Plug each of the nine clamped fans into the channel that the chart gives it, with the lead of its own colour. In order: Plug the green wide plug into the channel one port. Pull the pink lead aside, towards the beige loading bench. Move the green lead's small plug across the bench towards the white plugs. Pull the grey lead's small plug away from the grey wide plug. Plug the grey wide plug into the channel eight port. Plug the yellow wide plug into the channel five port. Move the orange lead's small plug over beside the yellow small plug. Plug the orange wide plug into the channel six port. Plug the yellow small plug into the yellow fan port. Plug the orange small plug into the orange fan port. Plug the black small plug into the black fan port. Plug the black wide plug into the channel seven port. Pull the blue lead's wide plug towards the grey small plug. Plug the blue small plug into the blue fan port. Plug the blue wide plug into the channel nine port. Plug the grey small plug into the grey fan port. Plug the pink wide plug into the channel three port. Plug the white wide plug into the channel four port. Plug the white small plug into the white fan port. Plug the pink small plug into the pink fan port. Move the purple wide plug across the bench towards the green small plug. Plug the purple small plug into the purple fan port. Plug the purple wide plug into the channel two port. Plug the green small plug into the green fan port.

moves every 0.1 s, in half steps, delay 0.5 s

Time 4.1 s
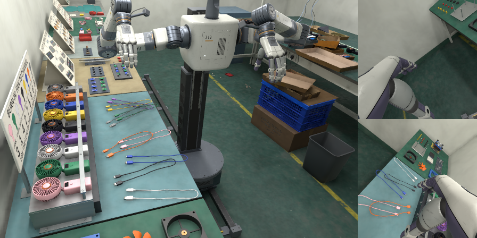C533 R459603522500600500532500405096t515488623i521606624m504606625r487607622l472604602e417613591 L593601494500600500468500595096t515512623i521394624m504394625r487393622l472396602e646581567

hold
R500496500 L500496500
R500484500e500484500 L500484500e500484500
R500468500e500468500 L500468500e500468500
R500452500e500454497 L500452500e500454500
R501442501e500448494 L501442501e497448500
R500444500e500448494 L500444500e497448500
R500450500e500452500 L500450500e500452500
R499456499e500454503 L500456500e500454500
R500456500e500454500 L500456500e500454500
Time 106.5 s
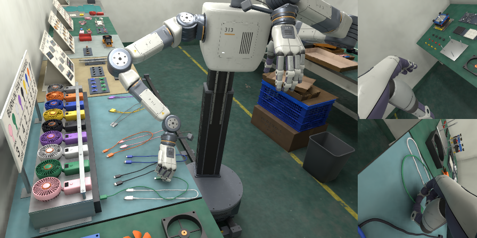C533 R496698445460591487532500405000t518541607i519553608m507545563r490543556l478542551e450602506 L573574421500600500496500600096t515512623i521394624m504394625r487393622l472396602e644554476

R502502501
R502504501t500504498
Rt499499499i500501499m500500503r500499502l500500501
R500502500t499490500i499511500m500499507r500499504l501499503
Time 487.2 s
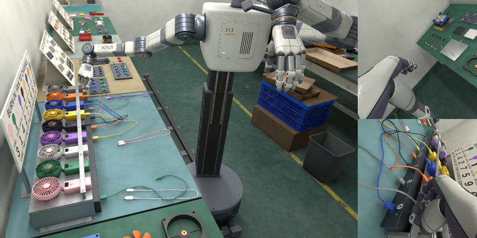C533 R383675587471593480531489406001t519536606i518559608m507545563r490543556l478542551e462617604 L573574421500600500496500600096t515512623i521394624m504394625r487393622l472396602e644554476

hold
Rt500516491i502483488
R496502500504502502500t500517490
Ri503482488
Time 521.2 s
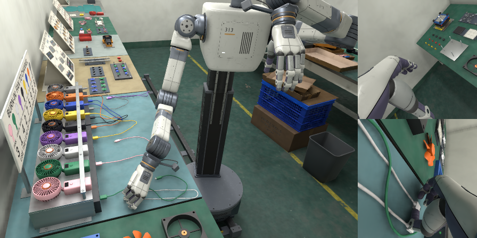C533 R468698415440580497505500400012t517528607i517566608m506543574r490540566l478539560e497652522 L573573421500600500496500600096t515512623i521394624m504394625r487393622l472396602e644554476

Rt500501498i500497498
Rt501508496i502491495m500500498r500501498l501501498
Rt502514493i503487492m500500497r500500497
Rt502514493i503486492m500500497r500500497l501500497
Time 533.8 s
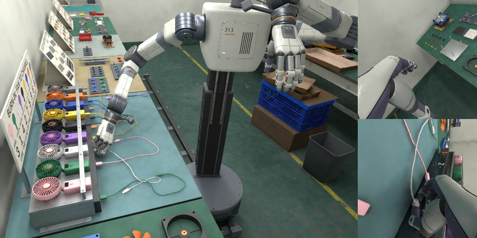C533 R422693479435574481535506406006t518532607i518561609m506545562r490543555l478542550e455625585 L573574421500600500496500600096t515512623i521394624m504394625r487393622l472396602e644554476

R502500501t500502500i500499500m500499506l501499505
R517486501t500505498i501495498m500500502r500501502l500500502
R536472498501500498500t501512496i502488495m500500498r500500498l500501499
R560460483503496493500t502518492i503483491m500500497r500500497l501500497
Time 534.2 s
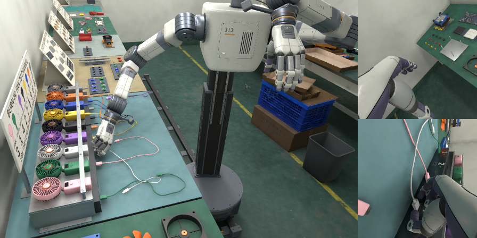C533 R422693479435574481535506406016t517525606i517568608m506544568r490541560l478540555e455625585 L573574421500600500496500600096t515512623i521394624m504394625r487393622l472396602e644554476

R576458466506490485500t502515494i503487494m500500497r500500497l501501497
R581462448505488483500t499492504i498509505m500500502r500500502l500500502
R579470439505488483500t499488505m500500502r500500502l500500502e471494446
R571480426506488481500m500500503r500500502l500499502e470498428
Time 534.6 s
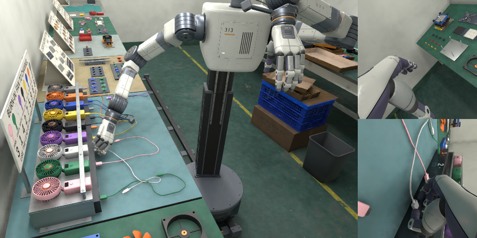C533 R424692479435574481535506406010t517529605i518565606m506544573r490540566l479539559e455625586 L573574421500600500496500600096t515512623i521394624m504394625r487393622l472396602e644554476

R566484418509486480500r500500501l500500501e465492410
R561492411510486478500l500500501
R555498408507486479500
R552502407506488481500
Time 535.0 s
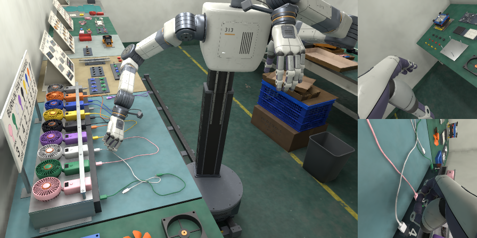C533 R438685472443580480540506409000t518537603i519559605m506543572r490540565l479539558e452622583 L573574421500600500496500600096t515512623i521394624m504394625r487393622l472396602e644554476

R552502407506488481500
R552502407506488481500
R550502410505488483500e531532409
R544502423505490485500
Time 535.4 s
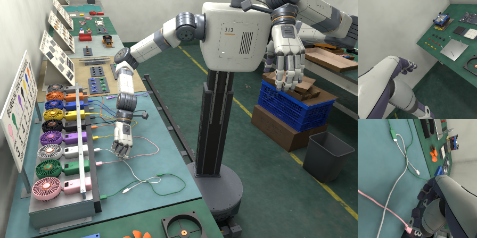C533 R452682456456587480549505413010t518529606i517565607m506543574r490540566l479539559e446622567 L573573421500600500496500600096t515512623i521394624m504394625r487393622l472396602e644554476

R535502441503492488500
R520500465
hold
hold
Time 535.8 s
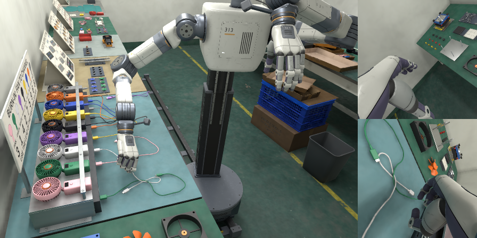C533 R463683436469593481557502418010t518529606i517565607m506544574r490540566l479539559e448626543 L573574421500600500496500600096t515512623i521394624m504394625r487393622l472396602e644554476

hold
hold
R495520496501494498500
R491542492502490496500
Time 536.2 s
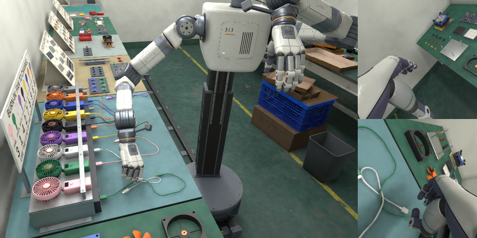C533 R468684428475595482560501420010t518529606i517565607m506544574r490540566l479539559e452628535 L573574420500600500496500600096t515512623i521394624m504394625r487393622l472396602e644554476

R487562490502486495500
R487564490502486495500
R489558491503490497500
R492546494
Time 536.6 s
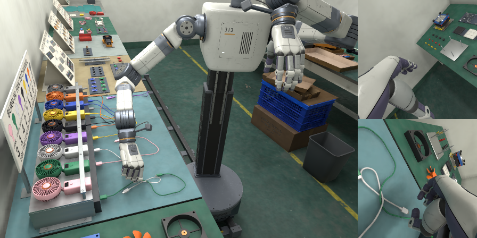C533 R468684428475595481560500420010t518529606i517565607m506544574r490540566l479539559e452629535 L573574421500600500496500600096t515512623i521394624m504394625r487393622l472396602e644554476

R497526497
R498510499
Rt500500501i500500501
hold
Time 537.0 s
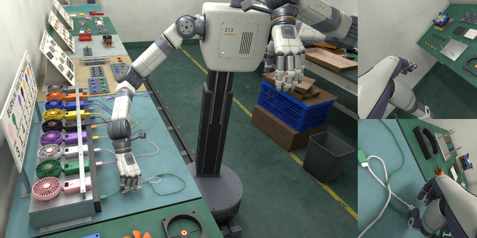C533 R466695427480596481567500426010t518529606i517565607m506544574r490540566l479539559e454630532 L573574421500600500496500600096t515512623i521394624m504394625r487393622l472396602e644554476

Ri500500502
hold
R497502501
R496500498
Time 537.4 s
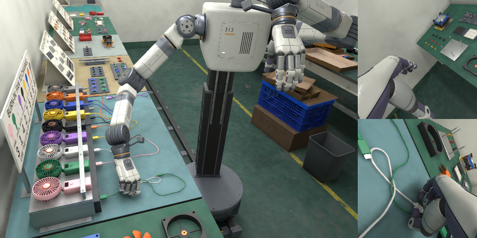C533 R465699426480596481567500426010t518529606i518565607m506543574r490540566l479539559e457632529 L573573421500600500496500600096t515512623i521394624m504394625r487393622l472396602e644554476

R495502498
R495504498i499501501
R496508498t499500500
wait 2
R497508501500500500500i499502501
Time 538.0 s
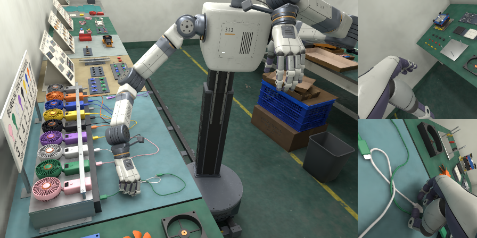C533 R465698426480596482567500426010t518529607i518564608m506543574r490540566l479539559e457632529 L573574421500600500496500600096t515512623i521394624m504394625r487393622l472396602e644554476

Rt499505500i500496501
hold
Ri501495500
Ri501495500
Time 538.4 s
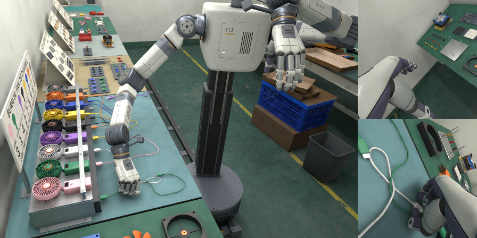C533 R465699425480596481567500426010t518529606i518564607m506543574r490540566l479539559e457632529 L573573421500600500496500600096t515512623i521394624m504394625r487393622l472396602e644554476

Rt501502500i501495500
Rt500498500
Ri500499500
Rt501504498i501495498m500500499r500500499l500500499
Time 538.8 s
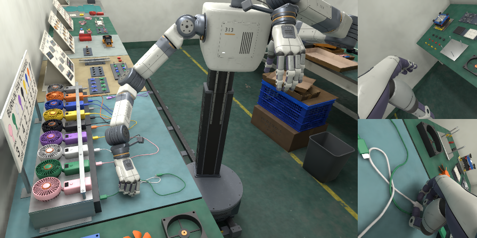C533 R465699425480596481568499426004t517533607i518562608m506543574r490540566l479539559e457632529 L573574421500600500496500600096t515512623i521394624m504394625r487393622l472396602e645554476

Rt501510495i501491495m500500497r500500497l501500497
Rt502512494i502489494
R497504503m500500497r500500497l501501497
R497500503m500500497r500500497
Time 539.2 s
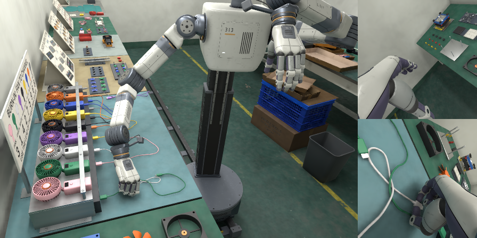C533 R465699425480596481567499426003t517533607i519559608m506543574r490540566l479539559e457632529 L573574421500600500496500600096t515512623i521394624m504394625r487393622l472396602e644554476

R498494504t501511495i502489495m500500497r500500497l500500498
R498486504t501511494i502488494m500500497r500500497l500500498
R500474500t501508496i501491496m500500497r500500497l500500498
R498464499t500505498i499494498m500500497l500501498
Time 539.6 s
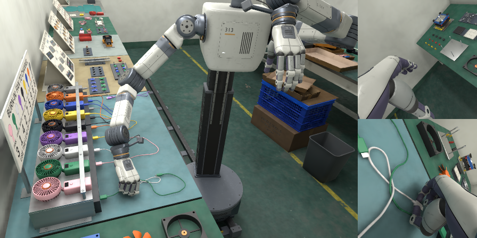C533 R465699425480596481567499426001t518535606i519559607m507544571r490540563l479539557e457632529 L573574421500600500496500600096t515512623i521394624m504394625r487393622l472396602e644554476

R500466500m500500497r500501498l500501498
R500480500i500494497
Rm500501498r499501499l500501499
hold
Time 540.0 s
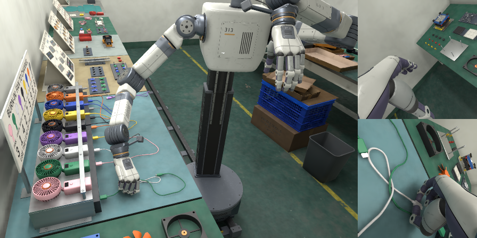C533 R464697426480596481567500426001t518535606i521558608m507544567r491540559l479540553e456631530 L573574421500600500496500600096t515512623i521394624m504394625r487393622l472396602e644554476

Rm500501499r500501499
R501496503
R495484522498506499500
R485468544497512497500r499501499
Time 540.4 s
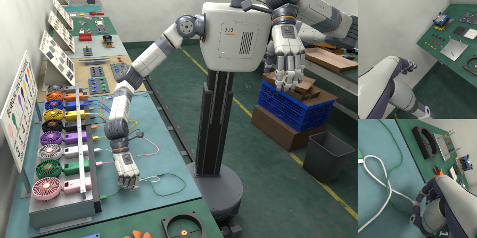C533 R464692426480596481567500426001t518535606i518558608m507544564r491541557l479541552e454630530 L573574421500600500496500600096t515512623i521394624m504394625r487393622l472396602e644554476

R476456564497518497500
R472450573496520494500t500506497r500501499
R466452579496522494500t501507496i502493496
R459456578496522494500t501508495i502492495
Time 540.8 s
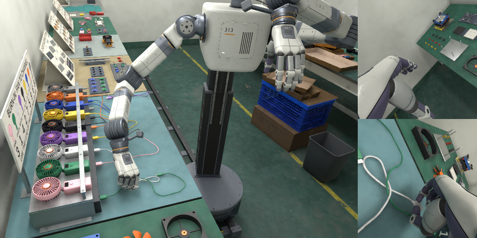C533 R464691426480596481567499426001t518535607i518558608m507545563r490542557l478542551e453629532 L573574420500600500496500600096t515512623i521394624m504394625r487393622l472396602e644554476

R452460575496524494500t501510494i502490494e468446584
R447466571496524494500t501511494e479456583
R437472564496524494500t501512494i502488493e491468577
R427478553496524494500
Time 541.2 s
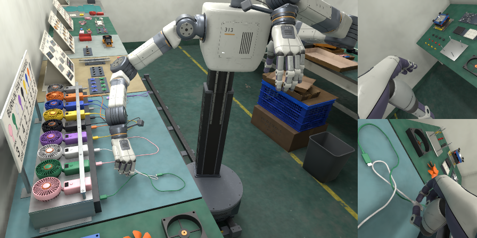C533 R460683438480596481558496419001t518535606i518558608m507545563r490542556l478542551e446624543 L573574421500600500496500600096t515512623i521394624m504394625r487393622l472396602e644554476

R415486535496522494500t501513494
R410496515497520497500t502513493
R419504500499514497500t502509495i495492495
R439510491t503506497i494494497
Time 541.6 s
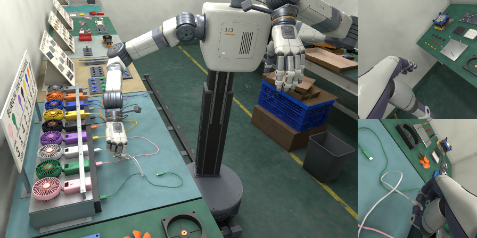C533 R451676452481596481544491411001t518535606i519558608m507545563r490543556l478542551e440614559 L573574421500600500496500600096t515512623i521394624m504394625r487393622l472396602e645554476

R465506491
R486504496499500502500i499494497
hold
hold
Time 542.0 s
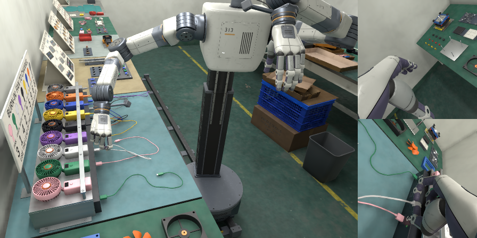C533 R435673458482597481531487406000t516535606i525557608m507545563r490543556l478542551e439610568 L573573421500600500496500600096t515512623i521394624m504394625r487393622l472396602e644554476

hold
hold
R523504503
R548508506
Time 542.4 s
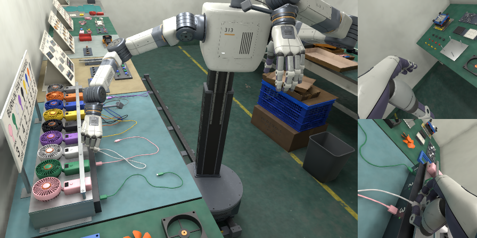C533 R429674457482597481529487405001t518535607i518558609m507545563r490543556l478542551e439610566 L573574420500600500496500600096t515512623i521394624m504394625r487393622l472396602e644554476

R570516504502496501500t500505497i501495497
R573524497503492503500
R568536484506484507500
R560546474511476509500
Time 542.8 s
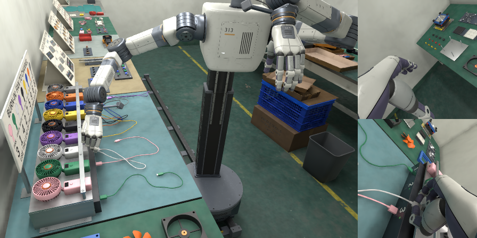C533 R429675457482596481529487405001t519535607i518558609m507545563r490543556l478542551e439610566 L573574421500600500496500600096t515512623i521394624m504394625r487393622l472396602e644554476

R551552468512472512500
R547554468512472512500
R537562470508480508500i501496498
R524566471
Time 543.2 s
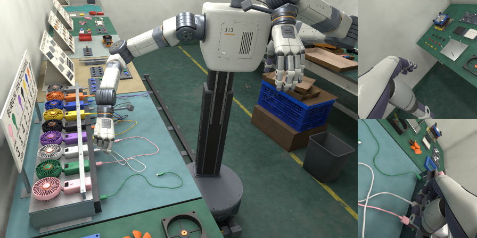C533 R441678457481596482533489406001t519535607i518558608m507545563r490543556l478542551e440613567 L573573421500600500496500600096t515512623i521394624m504394625r487393622l472396602e644554476

R510562478m500500501r499500500
R502548486500500500500t500504498i500497498
R499528493t500501499i500499499m500499500r500501500
Rt500499500i500501500m500500499r501500500
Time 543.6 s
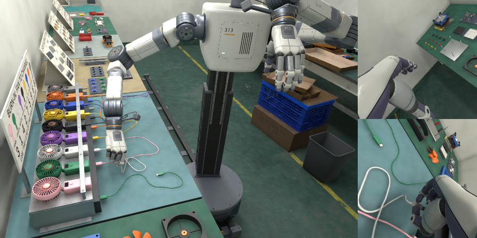C533 R451688451476596486549499413001t518534607i518557608m507545563r490543556l478542551e441616557 L573574420500600500496500600096t515512623i521394624m504394625r487393622l472396602e644554476

Rt501497501i500503501
Rt500495501i499506501
Rt500494502i499508501m500499505r500499502l501498502
Rt499494501i499509501m500499506r500498506l501497503
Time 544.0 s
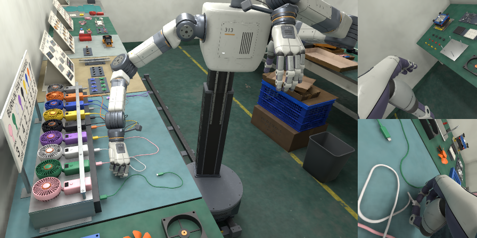C533 R453698447476596486551500414002t518534606i518557607m507545563r490543556l478542551e446624551 L573573421500600500496500600096t515512623i521394624m504394625r487393622l472396602e644554476

Rt499494501i499508501m500501507r499499505l500498505
Rt499495501m500500506r499499503
Rt499498501m500499506r500499505l500500505
Rt500503499i500497500m500499503r500500504l501500503
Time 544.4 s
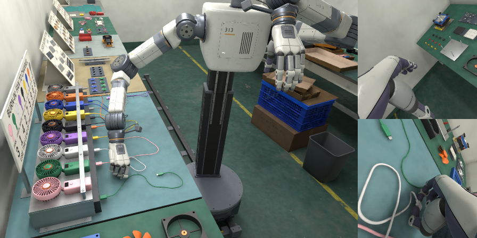C533 R453699447476596486551500414005t519531606i518560607m507545563r491542556l478542551e446625550 L573574421500600500496500600096t515512623i521394624m504394625r487393622l472396602e644554476

Rt501507498i501493499m500500498r500501500l501501499
Rt501509497i502491497m500500497r500500497
Rt500507498i501493498m500500497r500500497
Rt499496502i499504503m500500502r500500502l500500502
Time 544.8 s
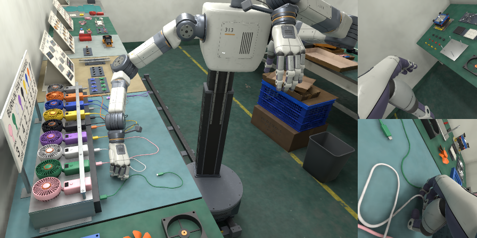C533 R453699447476596486551500414013t517527606i518566606m507544572r490540562l478539556e446625550 L573574421500600500496500600096t515512623i521394624m504394625r487393622l472396602e644554476

Ri498507504r500500502l500500502
Ri498508504r500500502
Rt500497502i498507504m500500502r500500502l500500501
Rt500493502i498511503
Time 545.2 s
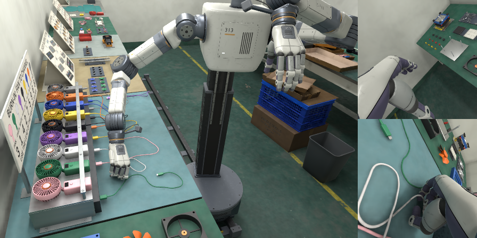C533 R453699447476596486551500414002t518535604i519560605m507543571r490540563l479540556e446625550 L573574421500600500496500600096t515512623i521394624m504394625r487393622l472396602e644554476

Rt500492502i498512503l500499501
Rt500493501i498511502
hold
R498502499t500497500i499506502
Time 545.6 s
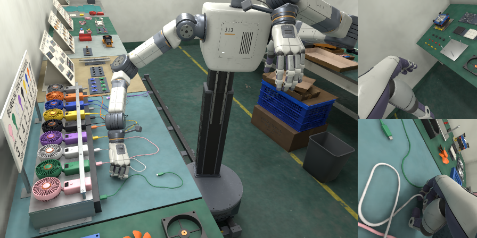C533 R453699447476596486551500414008t517530606i518563606m507544573r490540564l479540558e446625550 L573573421500600500496500600096t515512623i521394624m504394625r487393622l472396602e644554476

R500488500t500503499i500498500r500500499
R500472500t500508498i501493498m500500497r500500497l501501498
R501458498500504500500t501511497i502488496l501500497
R504454502500510500500m500500497r500500497l501500497
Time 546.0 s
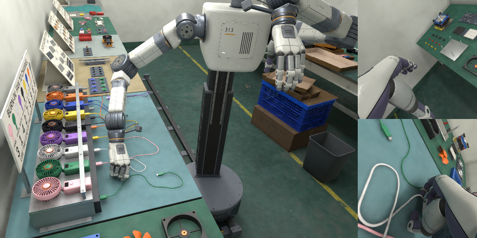C533 R453699447476596486551500414018t517524607i517571607m507543574r490540566l479539559e446624550 L573573421500600500496500600096t515512623i521394624m504394625r487393622l472396602e644554476

R507452503500518500500t500495501i499504502m500500503r500500502l500500502
R508454506500524500500t499493502m500500502r500500502l500500502
R507456503500526500500m500500502
R505462502500524500500m500500501r500500501l500500501
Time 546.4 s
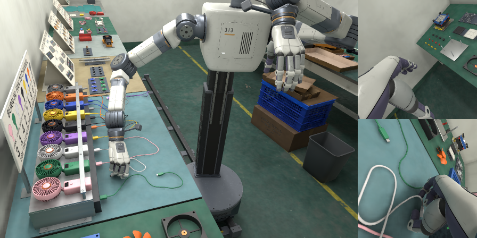C533 R453696447476596486551500414012t517528606i517567606m507543572r490540564l479539558e445623551 L573574420500600500496500600096t515512623i521394624m504394625r487393622l472396602e644554476

R504476502
hold
hold
hold
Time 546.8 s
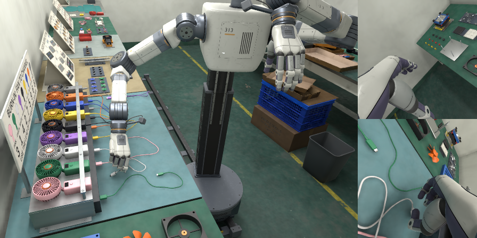C533 R454687448475596489540500408014t517527606i517568607m507543573r490540565l479539559e444622553 L573574421500600500496500600096t515512623i521394624m504394625r487393622l472396602e644554476

hold
hold
hold
hold
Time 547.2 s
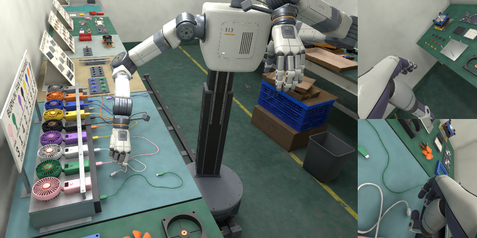C533 R455683449474596491532500405015t517525606i517569608m507543574r490540566l479539559e445623555 L573574421500600500496500600096t515512623i521394624m504394625r487393622l472396602e644554476

R487514494501508498500
R474532491502516496500t500503499i500497499m500500499l500500499
R466548487502520495500t500503500i500497500m499500500l500500501
R470552489502518496500t500503499i500497499m500500499l500500499
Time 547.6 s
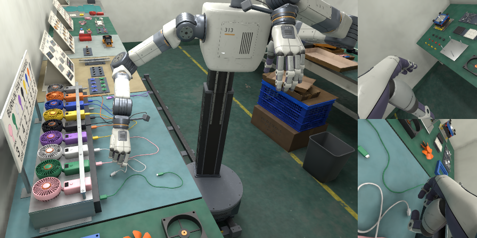C533 R455683449474596491533500405015t517525606i517569608m507543574r490540566l479539559e445623555 L573574421500600500496500600096t515512623i521394624m504394625r487393622l472396602e644554476

R480550491501512498500t500501501i500499501m500500501l500500501
R491544496t500501499i500497499m500501500l500500499
R498526499t500499500i500500501m500500501l500500501
Rt501499500
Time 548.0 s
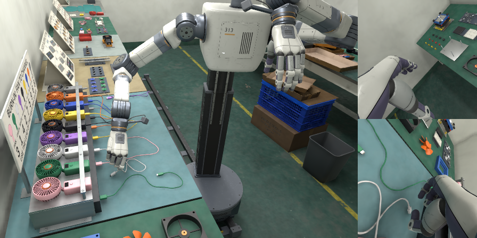C533 R452686448475597493526500404013t517527606i517567607m507543574r490540566l479539559e446625554 L573574421500600500496500600096t515512623i521394624m504394625r487393622l472396602e644554476

hold
Rt500500501
hold
R498500499
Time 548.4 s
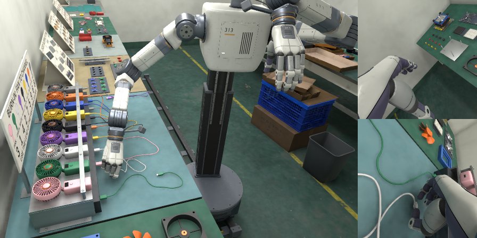C533 R448696446476597496520501402010t517529606i518565607m506544574r490540566l478539559e450630552 L573574421500600500496500600096t515512623i521394624m504394625r487393622l472396602e644554476

R495502498
R492502499t500505500i500494500
hold
Ri501494500
Rt500502500i501494500
Ri501494500
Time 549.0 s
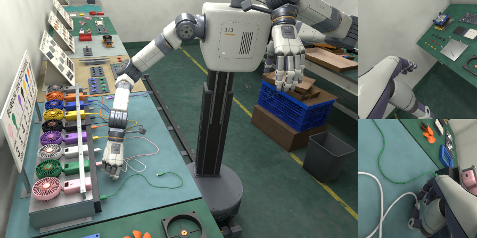C533 R448696446476597496520500402011t517528607i517566608m506543575r490540566l478539560e451630552 L573574421500600500496500600096t515512623i521394624m504394625r487393622l472396602e644554476

Rt500498499i500499499
Rt501503497i501496496m500500498r500500499l501500498
Rt501509495i501492494m500500497r500500497l501500497
Rt501512495i502490494m500500497
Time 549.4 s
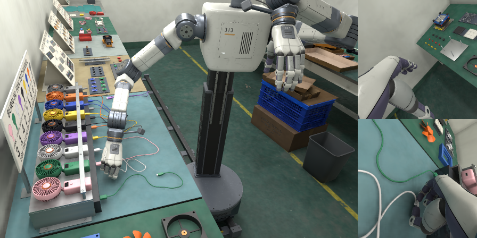C533 R447696446476597495520500402003t517533607i518559609m506543575r490540566l478539560e451630551 L573574421500600500496500600096t515512623i521394624m504394625r487393622l472396602e644554476

Rt501510495m500500497r500500497l501500497
R503504499t501512494i503487493m500500497r500500497
R504508500m500500497l500500498
R506512501m500500497r500500497l500500498
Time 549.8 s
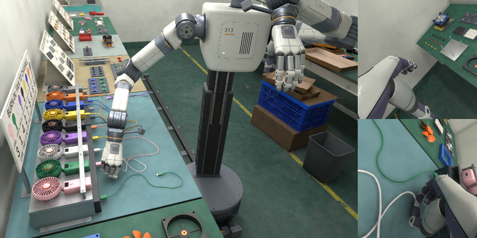C533 R447696446476597495520500402002t518533606i519557607m506543573r490540565l479539559e451630551 L573574421500600500496500600096t515512623i521394624m504394625r487393622l472396602e644554476

R504514502
R502514501m500500497r500501497l500501498
hold
Rm500500497l500501498
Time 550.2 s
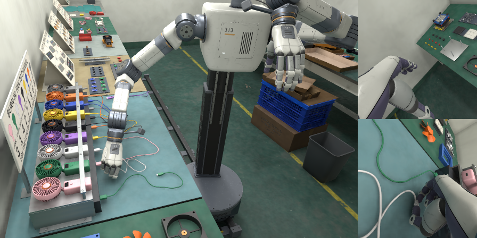C533 R448697446476597495520500402001t518534606i518557608m507543569r491540561l479539556e451630551 L573574421500600500496500600096t515512623i521394624m504394625r487393622l472396602e644554476

Rm500501498r499501499
hold
hold
R504488506500498500500t501513493i503486492m500501499r500501499l500501499
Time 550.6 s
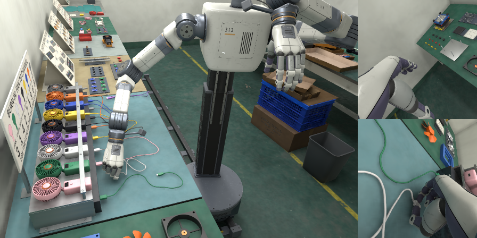C533 R448698446476597495520500402001t518534606i518557608m507543566r491541558l479540553e451631551 L573573421500600500496500600096t515512623i521394624m504394625r487393622l472396602e644554476

R506466511498494504500
R505446518496492505500i503486491r500501499
R501438522497492507500
R495438526497490507500
R489440526497488507500
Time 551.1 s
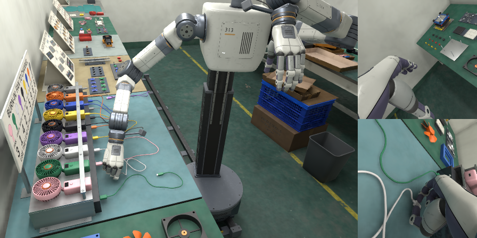C533 R448698446476597495520500402001t518534606i518557608m507544564r490542557l478541552e452631551 L573574421500600500496500600096t515512623i521394624m504394625r487393622l472396602e644554476

R477446527497488507500e472450534
R468450528497488507500e472448534
R458458525496490509500e474446530
R449468521496490509500e473442523
